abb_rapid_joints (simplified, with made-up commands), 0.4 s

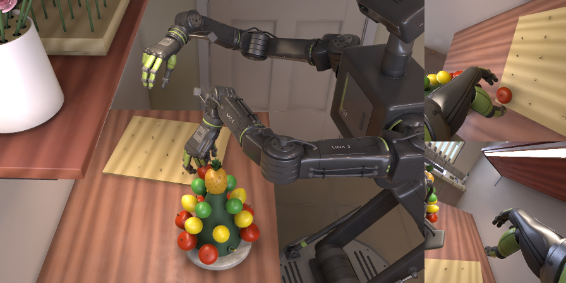R joints 68 47 -37 84 97 -57 -26, 612 -200 295, 38 43 -82, 53 63 57, 58, tips 15 10 124, 23 83 126, 6 83 126, -10 41 66, -22 39 59. L joints 91 -2 -94 75 68 -92 103, 504 -84 84, -20 -9 -98, -88 -42 22, 65, tips 14 -7 124, 24 -87 126, 6 -86 126, -10 -40 66, -21 -40 59. Torso joints 406. Base. Camera 623 878 1015, -11 -74 -66, -99 17 -2
T_ROB_R: MoveAbsJ [68.0,46.5,-37.1,84.3,97.0,-56.7,-25.9], v10, fine, tool0;
T_ROB_R: g_MoveTo 58.4;
T_ROB_R: Set_thumb [15.1,10.0,124.5];
T_ROB_R: Set_index [23.3,83.3,125.8];
T_ROB_R: Set_middle [6.2,83.5,125.6];
T_ROB_R: Set_ring [-9.8,40.5,65.7];
T_ROB_R: Set_little [-21.6,38.7,59.5];
T_ROB_L: MoveAbsJ [90.7,-2.4,-93.9,74.8,67.8,-91.9,103.1], v10, fine, tool0;
T_ROB_L: g_MoveTo 64.6;
T_ROB_L: Set_thumb [14.4,-6.7,124.3];
T_ROB_L: Set_index [24.2,-86.5,125.7];
T_ROB_L: Set_middle [6.1,-86.1,125.7];
T_ROB_L: Set_ring [-10.1,-39.7,66.4];
T_ROB_L: Set_little [-21.0,-39.6,59.4];
Set_torso [405.6];
Set_base [0.0,0.0,0.0];

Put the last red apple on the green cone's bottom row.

T_ROB_R: g_MoveTo 58.7;
T_ROB_R: Set_thumb [15.0,9.6,124.5];
T_ROB_R: Set_index [23.3,83.1,125.8];
T_ROB_R: Set_middle [6.2,84.1,125.6];
T_ROB_R: Set_ring [-9.9,40.8,64.9];
T_ROB_R: Set_little [-21.2,39.2,59.2];
T_ROB_L: MoveAbsJ [90.0,-2.4,-94.3,75.1,67.2,-91.5,103.6], v20, fine, tool0;
T_ROB_L: g_MoveTo 64.5;
T_ROB_L: Set_thumb [14.5,-6.3,124.3];
T_ROB_L: Set_index [24.2,-87.2,125.6];
T_ROB_L: Set_middle [6.0,-86.3,125.6];
T_ROB_L: Set_ring [-10.1,-39.8,66.5];
T_ROB_L: Set_little [-20.7,-39.6,59.4];
Set_base [0.0,0.1,0.0];
